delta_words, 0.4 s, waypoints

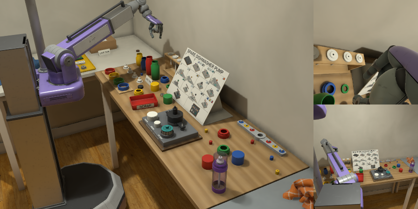R -35 732 2128, -7 97 -24, 95 0 -31, 16, tips 15 23 122, 15 72 123, 7 36 87, -8 31 78, -18 32 70. Base. Camera 1856, -2 50 87, 100 5 0

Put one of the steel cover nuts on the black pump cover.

R left 16 down 58 away 102 tipnear 2 cw 8 tipleft 1 open 1t500500500i500500500m500500500r500500499l500500500
